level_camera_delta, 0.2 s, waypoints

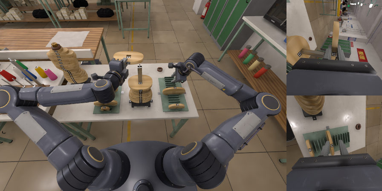R 201 558 516, -20 91 37, 6 -36 93, 31. L -92 375 455, 23 19 95, 5 -98 19, 17. Base. Camera 788, 0 83 56, 100 0 0

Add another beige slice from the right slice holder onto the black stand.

R541537514482494503500 L540510476515500497483 B500500500
